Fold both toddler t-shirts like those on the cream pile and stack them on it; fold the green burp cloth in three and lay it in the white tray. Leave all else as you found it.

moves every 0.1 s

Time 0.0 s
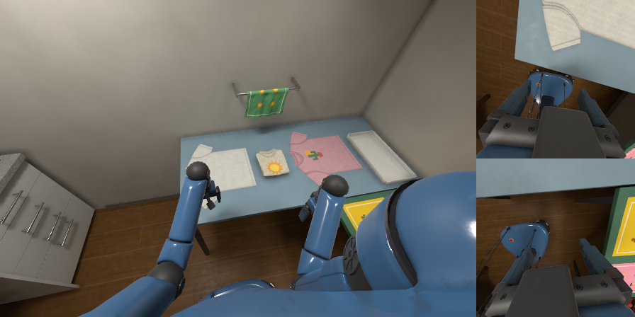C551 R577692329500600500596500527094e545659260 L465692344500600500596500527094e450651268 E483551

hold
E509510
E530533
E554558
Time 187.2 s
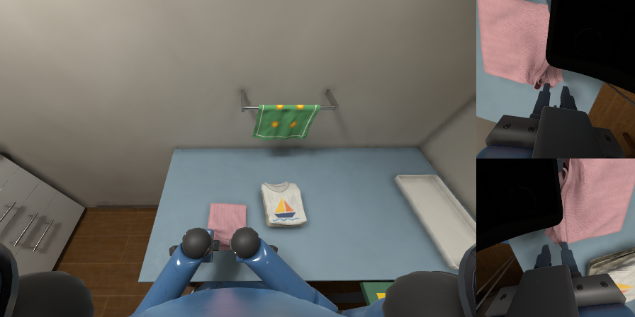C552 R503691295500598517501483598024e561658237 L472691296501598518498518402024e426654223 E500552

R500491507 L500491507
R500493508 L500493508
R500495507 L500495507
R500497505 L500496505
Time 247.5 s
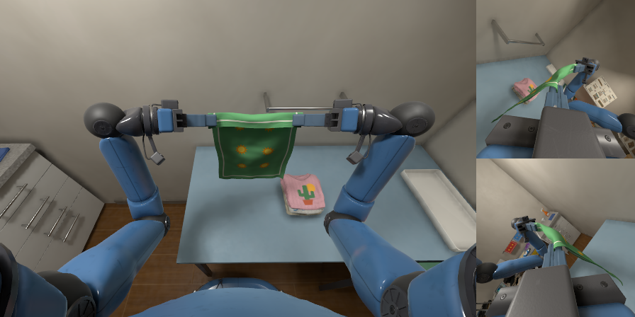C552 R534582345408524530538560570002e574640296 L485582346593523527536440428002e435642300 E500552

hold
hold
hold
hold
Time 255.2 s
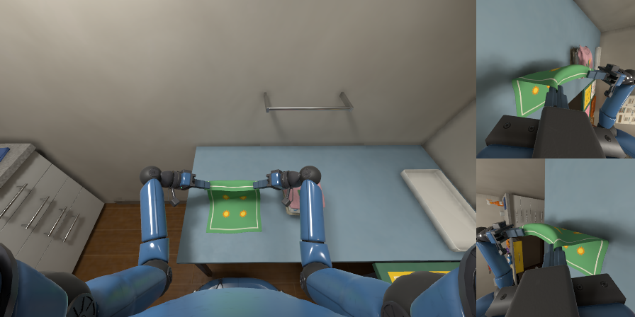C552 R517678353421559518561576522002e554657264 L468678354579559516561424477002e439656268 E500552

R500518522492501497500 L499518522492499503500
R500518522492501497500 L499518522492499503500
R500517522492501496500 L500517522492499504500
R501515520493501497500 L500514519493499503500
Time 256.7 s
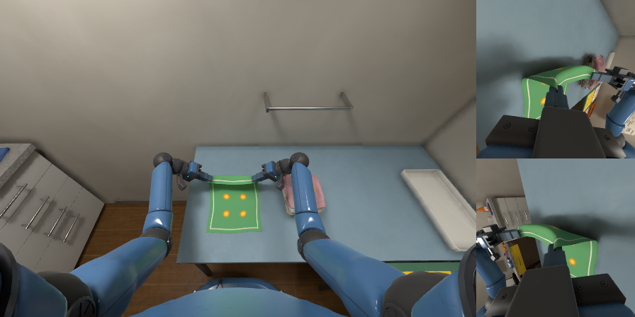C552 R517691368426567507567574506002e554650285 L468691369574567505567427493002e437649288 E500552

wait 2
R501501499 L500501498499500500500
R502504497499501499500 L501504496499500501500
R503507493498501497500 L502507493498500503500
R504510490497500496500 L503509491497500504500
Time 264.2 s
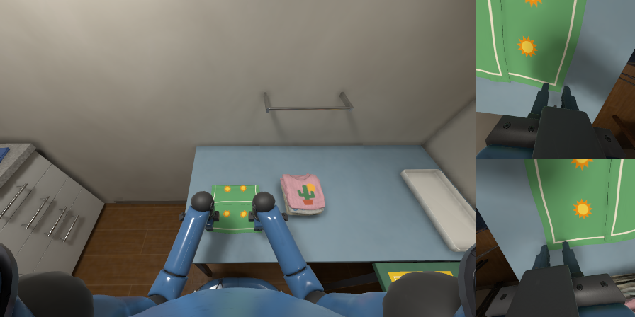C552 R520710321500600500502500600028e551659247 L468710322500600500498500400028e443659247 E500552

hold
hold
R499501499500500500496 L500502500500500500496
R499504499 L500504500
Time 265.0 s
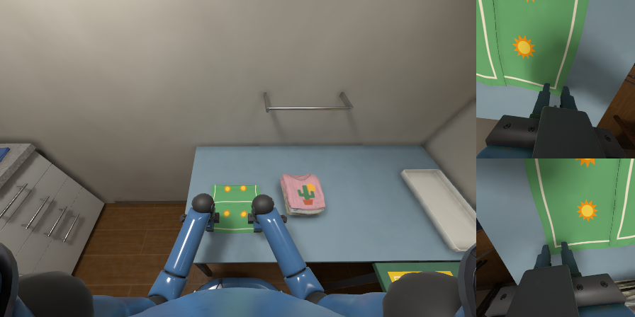C552 R520714320500600500501500600024e551659247 L468715322500600500498500400024e443659246 E500552

R499509499 L500508500
R500506499499501500500 L500505500
hold
R500500500500500500500
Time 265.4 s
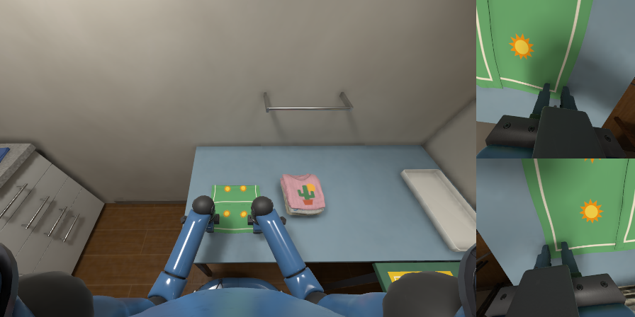C552 R520717320500600499502501600024e551659247 L468717322500600500499500400024e443659246 E500552

L500500500
hold
hold
R500501500 L500501500
L500502500
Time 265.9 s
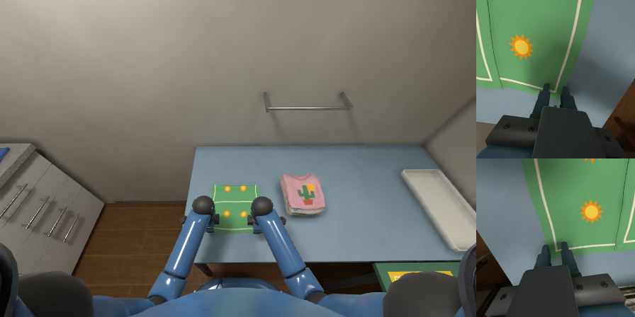C552 R520717320500600500502500600024e551659247 L468718322500600500499500400024e443659246 E500552

R500501500 L500502500
L500503500
R500501500
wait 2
R500501501500500500490 L500503501500500500490
R500501503500500500490 L500503502500500500490
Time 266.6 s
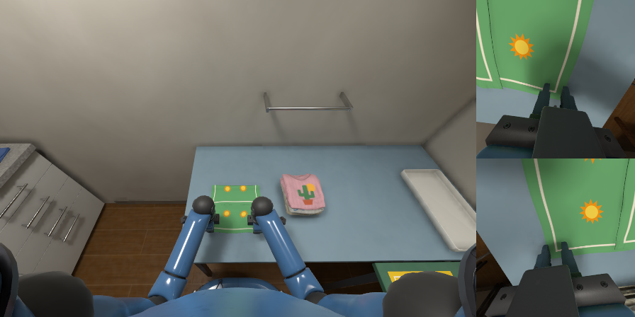C552 R520718320500600500502500600024e551659247 L468718323500600500499500400024e443659247 E500552

R500502504500500500490 L500502504500500500490
R500502505 L500502505500500500490
R500502505 L499503505500500500493
R500502505500500500493 L499503505500500500493
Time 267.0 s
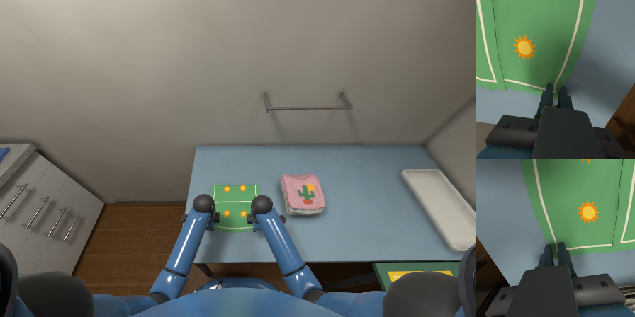C552 R520718322500600500502500600015e550659248 L468718324500600501499501400015e444659248 E500552

R500502504500500500493 L500503503500500500493
R500502502499500500495 L500503502500500500495
R500502500499500500495
R501503500
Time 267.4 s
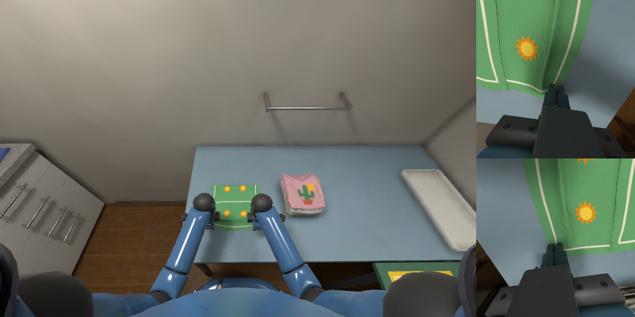C552 R520718323500600499502501600007e550659250 L468718325500600501499501400006e444659249 E500552

hold
R500503500500500500500 L499502500
hold
L500503500
hold
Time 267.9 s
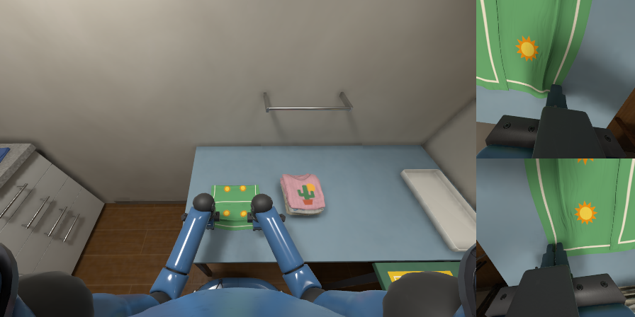C552 R520718323500600500502500600007e550659250 L468718325500600501499501400000e444659249 E500552

hold
R501502500 L500498501
L500495501499500500500
L500494502
L500493502499501500500
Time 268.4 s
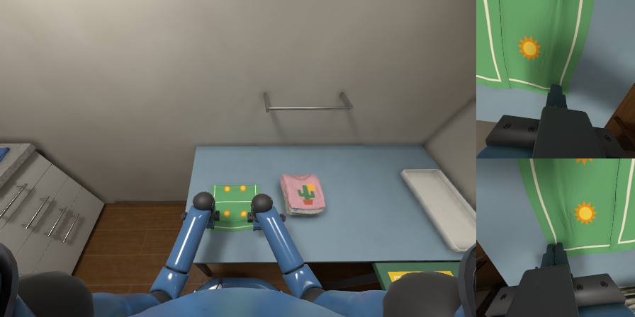C552 R520717323500600500502500600007e550659249 L468716325500600500499500400000e444659249 E500552

hold
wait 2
L500500500500500500534
hold
L500501501
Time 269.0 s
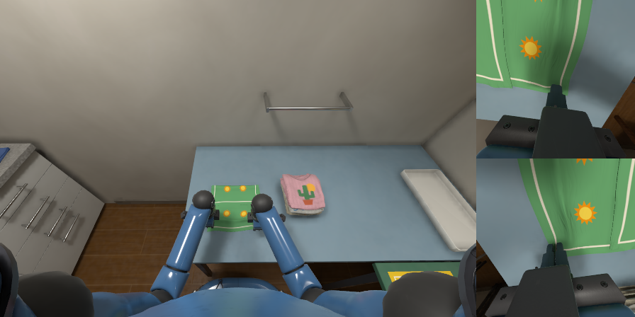C552 R520718323500600500502500600007e550659249 L468715325500600499498499400000e444659250 E500552

hold
L501501500
hold
L500500500
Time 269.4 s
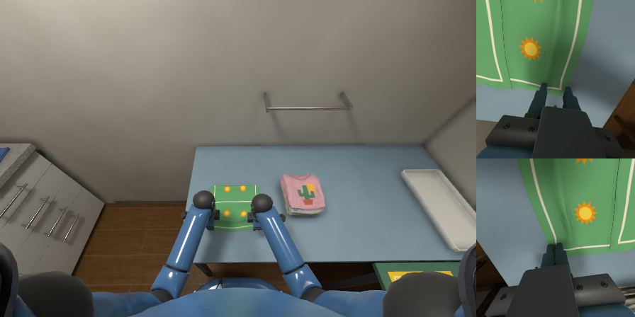C552 R520718323500600500502500600007e550659249 L468715326500600499498499400034e444659250 E500552

hold
hold
L501502499
L501504497500499500500
L501505495
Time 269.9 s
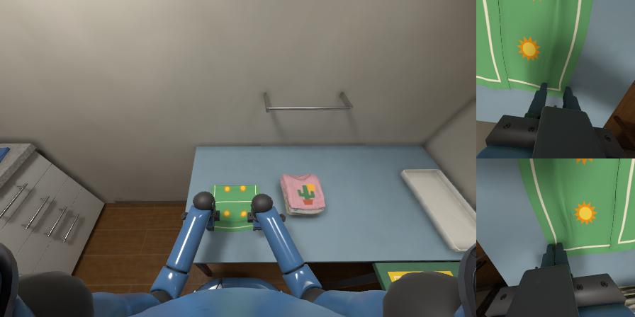C552 R520718323500600500502500600007e550659249 L469716325500600499499499400034e444659249 E500552

L501505496
L501503498
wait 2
L500500500
L500501500
L500502500
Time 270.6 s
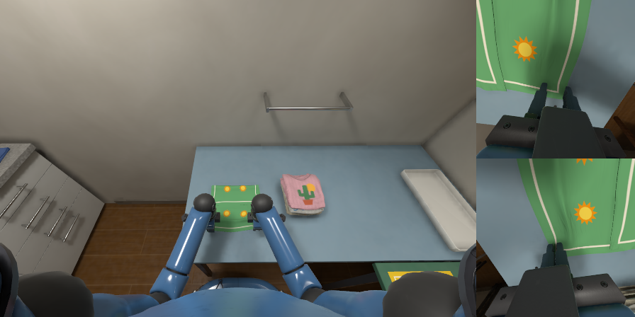C552 R520718323500600500502500600007e550659249 L469717324500600499499499400034e444659248 E500552

hold
hold
L500502500
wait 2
L500502501500500499490
L500502502500500499490
L500502504499500500490
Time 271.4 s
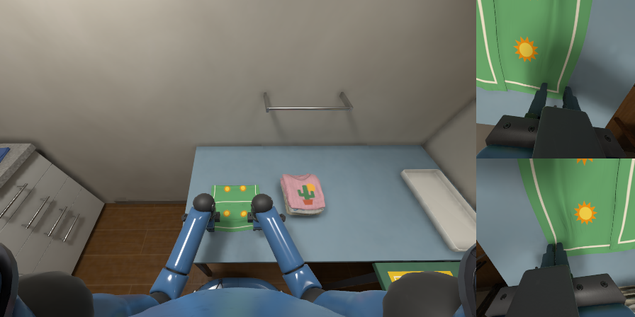C552 R520718323500600500502500600007e550659249 L469718325501600500499500400026e444659249 E500552

L500502505
L500502504500500500490
L500502504500500500490
L500502503500500500493
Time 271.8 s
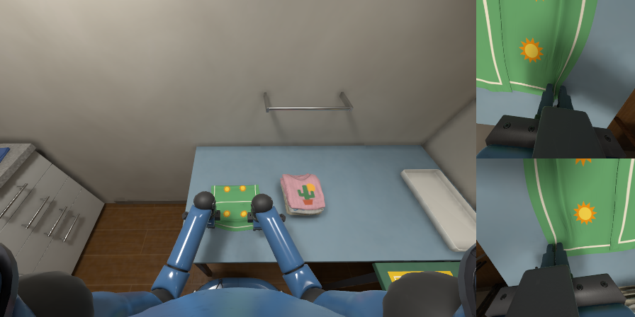C552 R520718323500600500502500600007e550659249 L469718326500600500499500400008e445659250 E500552

L500502503500500500493
hold
L499503500499500500495
hold
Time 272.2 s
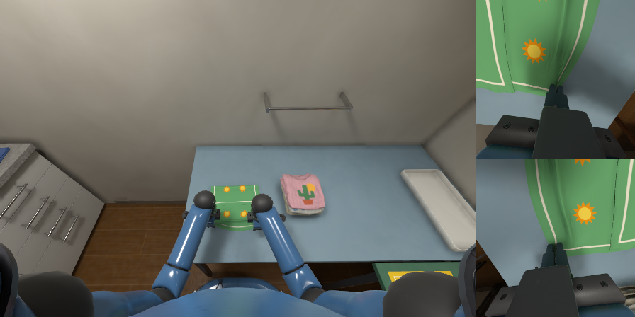C552 R520718323500600500502500600007e550659249 L469718327500600499499499400003e445659251 E500552

L500502500500500500500
hold
L499503500
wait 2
R500499500500500500500 L500500500
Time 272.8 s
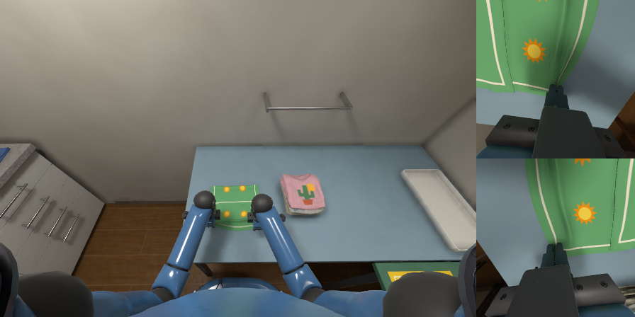C552 R520717323500600500502500600007e550659249 L469717327500600500499500400003e445659251 E500552

R500495501501500500500 L500496500501500500500
R500489503502500500500 L499491502502500500500
R500483504503500500500 L499486504503500500500
R500480506503500500500 L500482506503500500500
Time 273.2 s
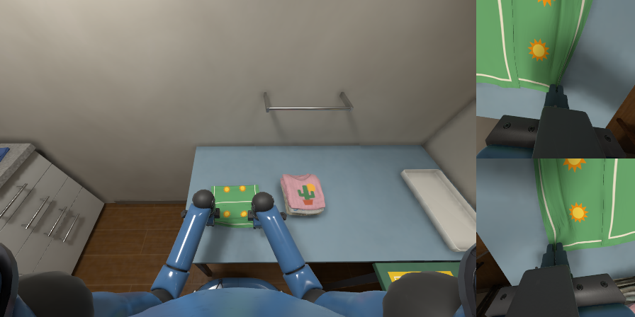C552 R520712324500600503502497600007e550659248 L469713328500600503499503400003e444659250 E500552

R500479508502500500500 L500481507503500501500
R500479513 L500482511
R501480516 L500484513
R501483519 L500486516499500500500
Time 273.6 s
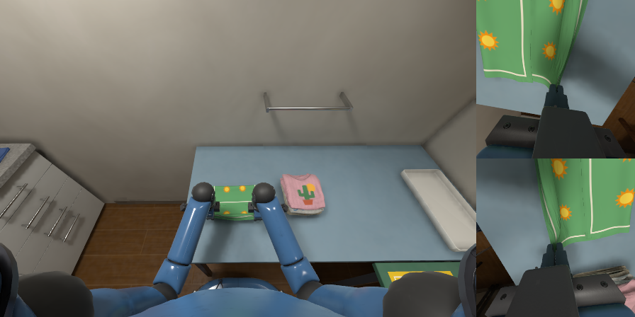C552 R520703330500600505502495600007e548658253 L469705333500600505499505400003e445659253 E500552

R500487520499500499500 L500488517498500500500
R500489521497500499500 L500490518497500500500
R500490523496500500500 L500491520496500500500
R500492525495500500500 L500493521496500500500
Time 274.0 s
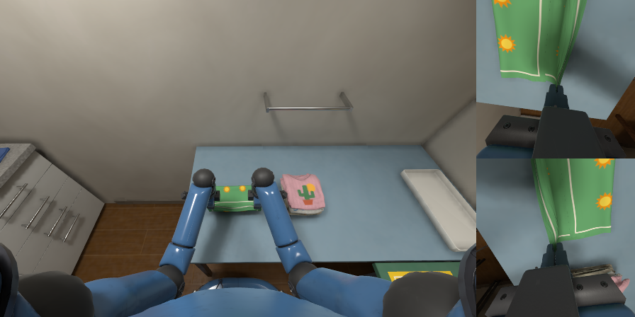C552 R520698340500600500502500600007e545657264 L469701341500600499499499400003e448657264 E500552

R500495526495500500500 L500496522495500500500
R500499525495500500500 L500499522495500500500
R500502525495500500500 L500501521495500500500
R500504525495500500500 L500504520495500500500
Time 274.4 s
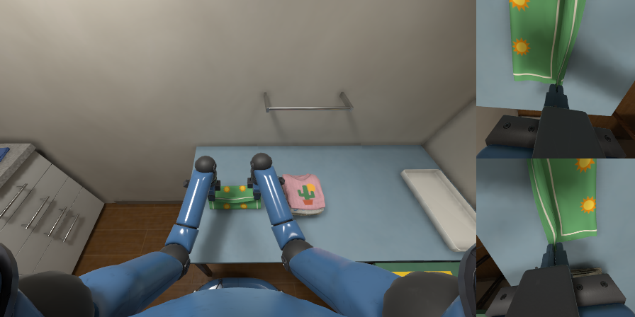C552 R520698351500600491502509600007e542652278 L469701351500600491499491400003e451653277 E500552

R500506524495500500500 L500505520494500500500
R500508522495500500500 L500506519495500500500
R500510520495500500500 L500508517495500500500
R501513518495500500500 L500511515496500500500
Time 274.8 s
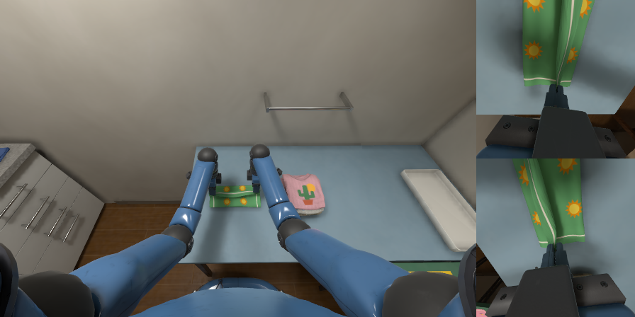C552 R521702361500599483502517598006e540645292 L469704359499598483499483402003e453648289 E500552

R501515516496500500500 L500513514496500500500
R500517513497500500500 L500515511496500500500
R500517510497500500500 L500514508497500500500
R500516507498500500500 L500513506498500500500
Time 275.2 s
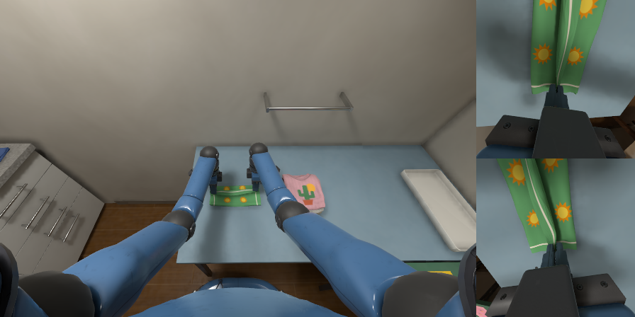C552 R521710366500597477502523597006e538638302 L469711363499597477499477403003e454642298 E500552

R500513505499500500500 L500511504498500500500
R500510503499500500500 L500508502
R501507501 L500506501
R501503500
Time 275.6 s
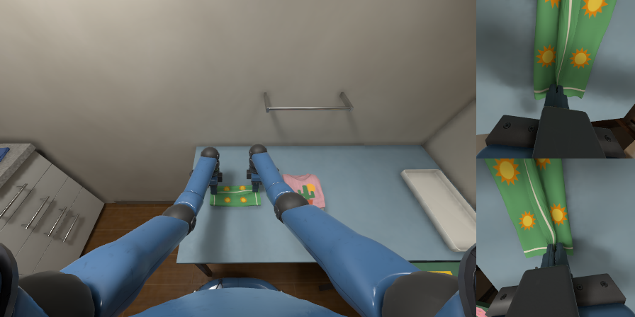C552 R521714367500597476502524597006e538633307 L469715364499597476499476403003e455640302 E500552

R500500500
hold
hold
L500500500499500500500
hold
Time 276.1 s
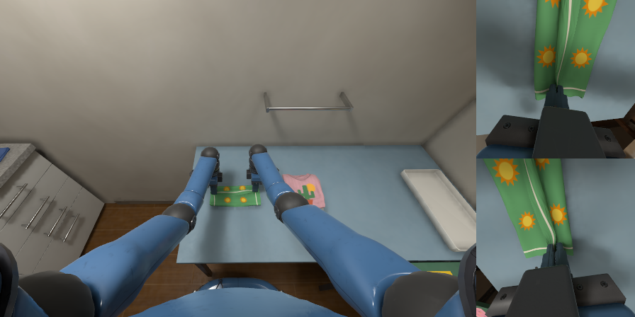C552 R521714368500597476502524597006e538633307 L469715365499597475499475403003e455639303 E500552

R499500500
hold
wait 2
R500500500500500500518 L500500499500500500522
hold
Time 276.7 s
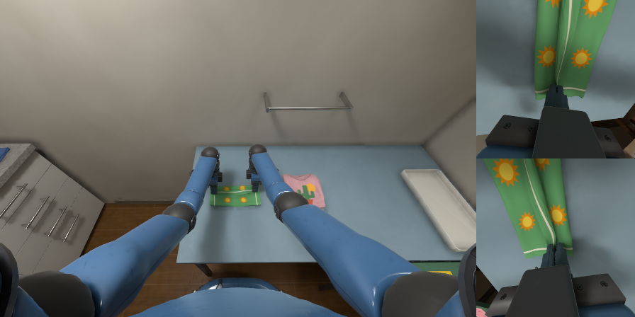C552 R521714368500597476502524597006e537633308 L469715365499597475499475403003e455639303 E500552

hold
hold
L500499500
hold
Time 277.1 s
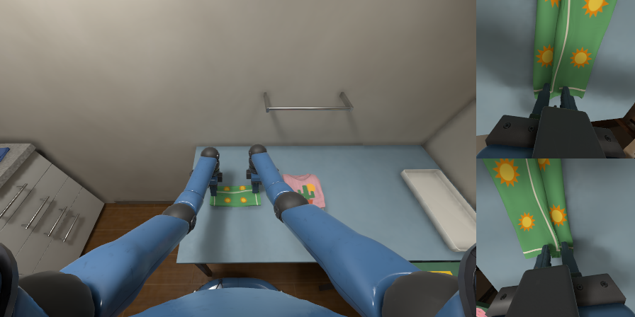C552 R521714368500597476502524597024e537633308 L469715364499597475499475403025e455639303 E500552

R500499500 L500499500501500500500
R500499500501500500500 L500499501
R500499501502500500500 L500499502502500500500
R500499501504500500500 L500498504504501500500
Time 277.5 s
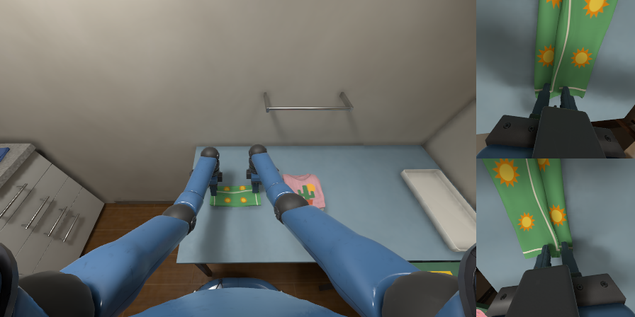C552 R521714368500597477502523597024e538634307 L469714365499597477499477403025e454640302 E500552

R500498503505500500500 L500498505505501500500
R500499504506500500500 L500498507506500499500
R500499507507500500500 L500499508507500499500
R500500510507500500500 L500500510507500500500
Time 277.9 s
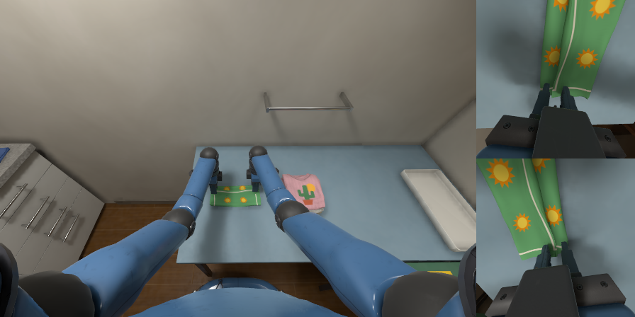C552 R521714370500599486502514599024e538638302 L469714368500599486498486401025e454642299 E500552

R500500512506500500500 L500500512507500500500
R500500513506500500500 L500500513507500500500
R500499514507500500500 L500499514507500500500
R500498515507500500500 L500499515507500500500
